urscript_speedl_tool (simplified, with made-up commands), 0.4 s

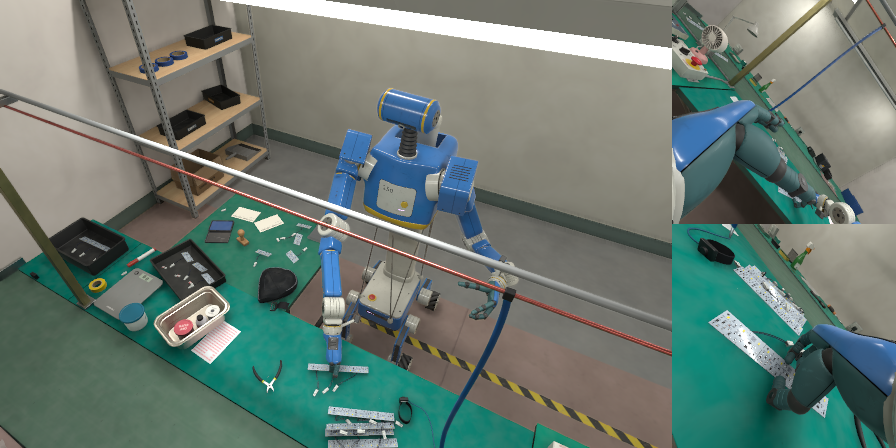R -3 1297 682, -1 99 -14, -6 -14 -99, 12, tips 17 28 106, 18 66 107, 6 44 64. L 435 1056 804, -99 -10 -13, -12 -5 99, 96, tips 15 12 123, 21 -106 124, 4 -106 125. Base. Camera 2045, 0 67 74, 100 0 0

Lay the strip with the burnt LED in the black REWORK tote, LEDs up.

right: speedl(in_tool([0.000, 0.008, -0.056, 0.00, 0.00, 0.00]), a=5)
right: rq_move(255)
right: set_thumb([0.000, 0.000, 0.000])
right: set_index([0.000, 0.000, 0.000])
right: set_middle([0.000, 0.003, -0.001])
left: speedl(in_tool([0.000, 0.000, 0.000, 0.00, 0.00, 0.00]), a=5)
left: rq_move(0)
left: set_thumb([0.000, 0.000, 0.000])
left: set_index([0.000, 0.000, 0.000])
left: set_middle([0.000, 0.000, 0.000])
set_base([0.000, 0.000, 0.000])
